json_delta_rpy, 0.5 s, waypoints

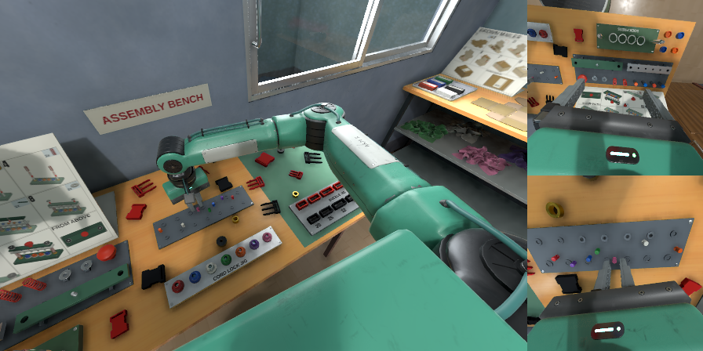R 543 12 40, 0 0 -100, -21 98 0, 18. L 386 401 286, -1 0 -100, 0 100 0, 110. Base. Camera 127 -31 570, 61 -29 -74, -42 -91 0

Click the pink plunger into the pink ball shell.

{"right": {"position": {"x": -0.7, "y": -1.6, "z": -11.8}, "rotation": {"roll": -0.3, "pitch": 0.0, "yaw": -2.9}}, "left": {"position": {"x": 0.1, "y": 0.3, "z": -0.2}}}
